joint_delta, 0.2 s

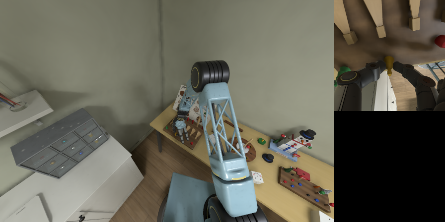R joints -24 51 0 107 17 32 136, 581 280 849, -20 9 -98, -61 -79 5, 12, tips 0 -19 175, 30 119 162, 0 17 178, -30 120 162. Torso joints 608. Base. Camera 17 224 1759, 66 17 -73, 25 -97 0

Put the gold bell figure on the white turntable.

R508482509505482510517488t500509497i500492506m500487495r500492506 B500500500
